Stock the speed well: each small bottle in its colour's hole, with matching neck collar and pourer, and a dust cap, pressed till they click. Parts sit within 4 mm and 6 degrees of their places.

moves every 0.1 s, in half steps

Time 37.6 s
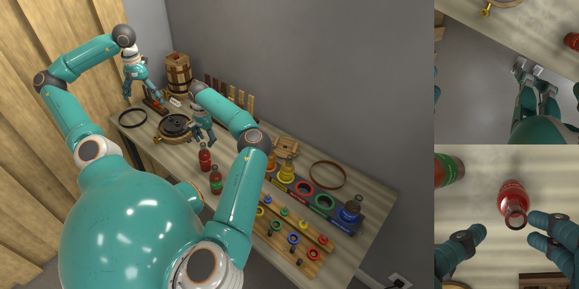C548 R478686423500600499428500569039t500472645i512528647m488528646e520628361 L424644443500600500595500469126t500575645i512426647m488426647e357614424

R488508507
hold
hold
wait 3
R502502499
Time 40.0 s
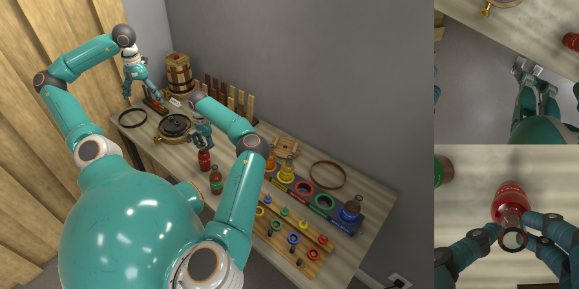C548 R477696424500600500428500569017t500486646i512522647m488518647e519634362 L424644443500600500595500469126t500575645i512426647m488426647e357614424

Rt500516492i500484495m500484494
Rt500517492
R500496500t500516493i500487496m500487495
R500480500
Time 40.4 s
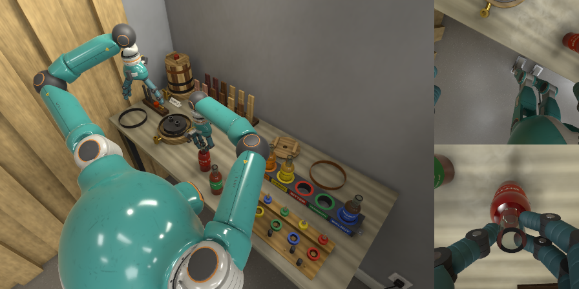C548 R477696424500600500428500569014t500487645i512520646m488515646e519634362 L424644443500600500595500469126t500575645i512426647m488426647e357614424

R502460499
R506444495t500518492i500485495m500486495
R518436487t500520490i500483494m500485494e518460487
R543436470t500522489i500481493m500483493e548460474
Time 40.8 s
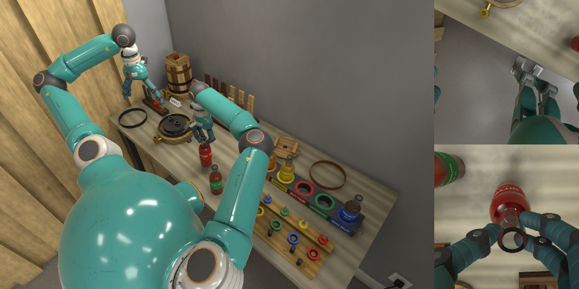C548 R480684422500600500428500569013t500487645i512520646m488515646e521629361 L424644443501600500595499469126t500575645i512426647m488426647e357614424

R567444452e574466459
R584456442e589476446
R588460441t500521489e586480441
R590470443e580488437
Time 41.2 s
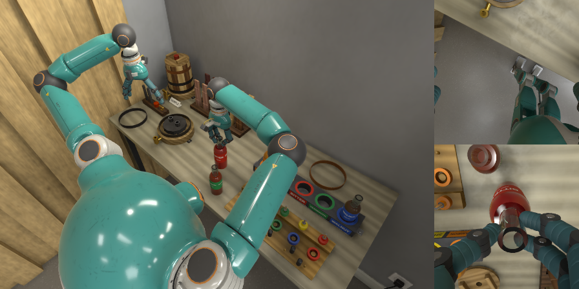C548 R498675410500600501428499569013t500487645i512520646m488515646e538623350 L424644443501600500595500469126t500575645i512426647m488426647e357614424

R592474443500500500500e575490434
R592476443e570490427
R594480442e565496426
R596482445498500501500e558498427
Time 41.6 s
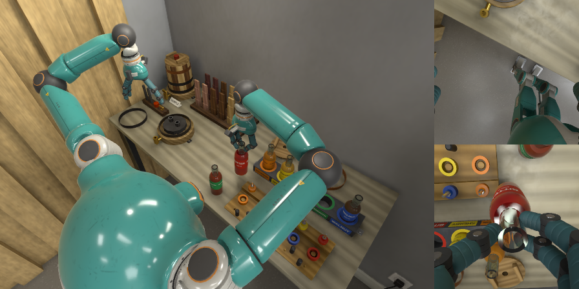C548 R515671400500600501428499569013t500487645i512520646m488515646e554621335 L424644443501600500595499469126t500575645i512426647m488426647e357614424

R596486448e552500426
R597488450500500500500e545502426
R598490451e539504426
R601494454501500502500e533504430
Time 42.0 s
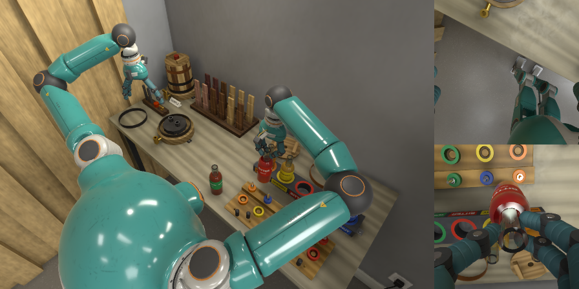C548 R536669389499600502428498569013t500487645i512520646m488515646e564622319 L424644443501600500595499469126t500575645i512426647m488426647e357614424

R603502458e528508437
R605506464e522510446
R605510474e515510456
R605524486e509516476
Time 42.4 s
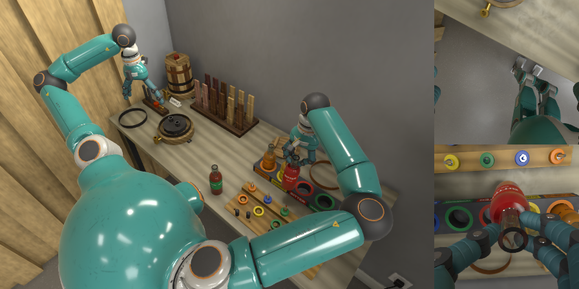C548 R562671381498600502428497569013t500487645i512520646m488515646e569624307 L424644443501600500595500469126t500575645i512426647m488426647e357615424

R598532501e505520496
R579542518e500524517
R555544534e495524534
R531534532
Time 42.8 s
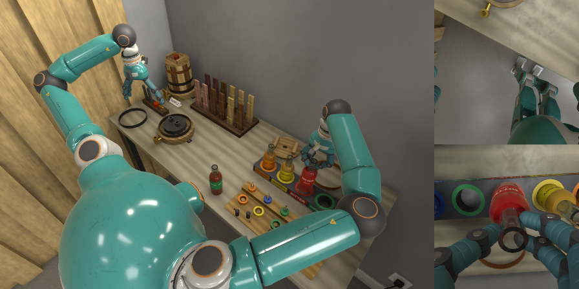C548 R576679384498600501428497569013t500487645i512520646m488515646e569629310 L424644443500600500595500469126t500575645i512426647m488426647e357615424

R513522520
R503508510
R500502503
R498498501
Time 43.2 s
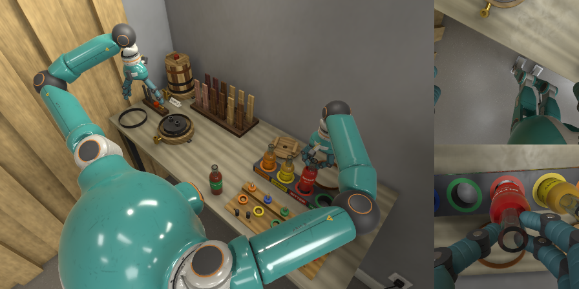C548 R578683387498600501428498569013t500487645i512520647m488515646e568631313 L424644443501600500595500469126t500575645i512426647m488426647e357615424

hold
hold
hold
hold
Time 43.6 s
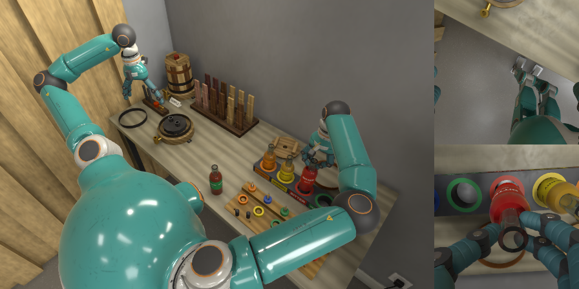C548 R578682387498600502428498569013t500487645i512520647m488515646e568631313 L424644443500600500595500469126t500575645i512426647m488426647e357615424

R498496501
hold
hold
hold
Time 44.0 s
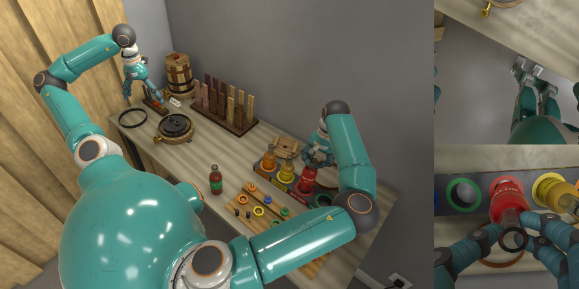C548 R578682387498600502428498569013t500487645i512520647m488515646e568631313 L424644443500600500595500469126t500575645i512426647m488426647e357615424

R500502500
R500506500498500501500
R500506500
R502504499498500501500
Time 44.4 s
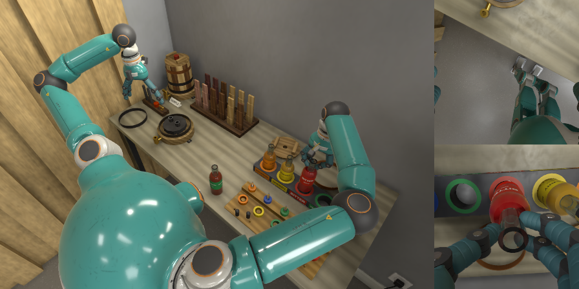C548 R578684388498600501428498569013t500487645i512520647m488515646e568631313 L424644443500600500595500469126t500575645i512426647m488426647e357615424

R502506499
R500508500
R500510500
R500512500
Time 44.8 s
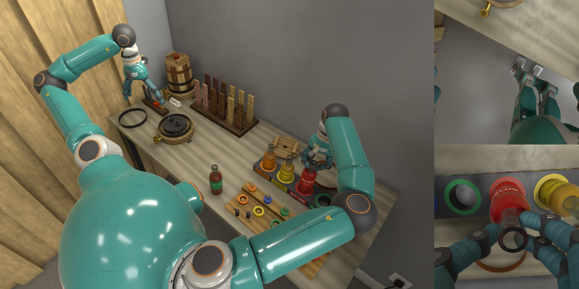C548 R578685387497600500428498569013t500487645i512520647m488515646e568632313 L424644443500600500595500469126t500575645i512426647m488426647e357615424

R499520498
R499526498
R500528500
R498528501
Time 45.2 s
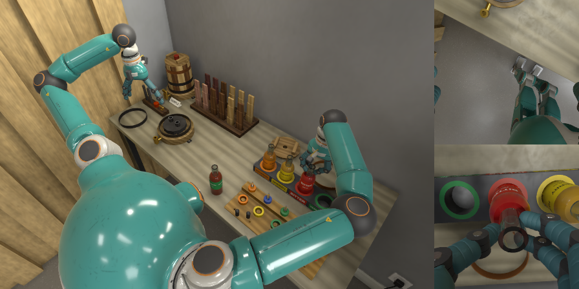C548 R578692387497600500428498569013t500487645i512520647m488515646e569635313 L424644443500600500595500469126t500575645i512426647m488426647e357615424

R498524501
R500516500
hold
hold
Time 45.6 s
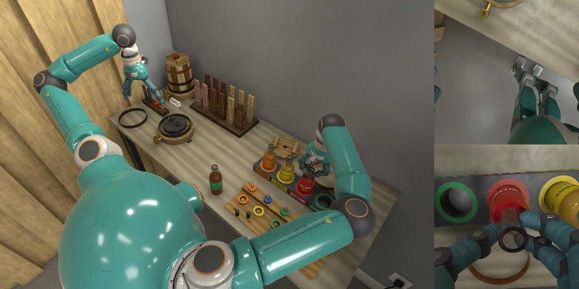C548 R578695387497600500428498569013t500487645i512520647m488515646e569637313 L424644443500600500595500469126t500575645i512426647m488426647e357615424

hold
R500500500t500516493i500485495m500487495
R500502500t500505498i500495499m500495499
Rt500499500i500501500m500501500
Rt500498500i500502500m500502500
Rt500497500i500503500m500503500
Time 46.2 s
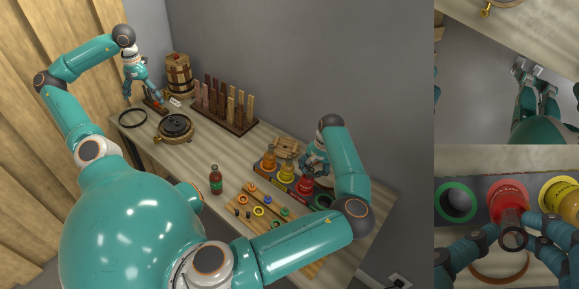C548 R578695387497600501428498569018t500485645i512522647m488517647e569637313 L424644443501600500595500469126t500575645i512426647m488426647e357615424

R500498500t500496500i500504500m500504500
R500478500t500487500i500511500m500511500
R494456499i500510499m500512499
R473438500i500505499m500508499e497464500
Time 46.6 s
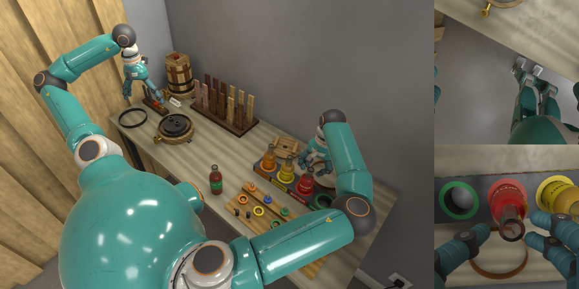C548 R577689387497600500428498569038t500474645i512532647m488527646e569635313 L424644443500600500595500469126t500575645i512426647m488426647e357615424

R448434504i500498500m500503500e494460502
R422448506i500495500e494468505
R400470507m500499500
R390486507499500498500i500498500m500499500
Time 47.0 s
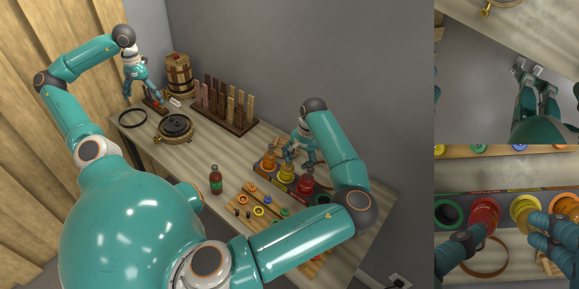C548 R559680389498600500428498569039t500472645i512528647m488528646e567629314 L424644443500600500595500469126t500575645i512426647m488426647e357614424

R389490508
R387496510
R389500508
R390502510e478490541
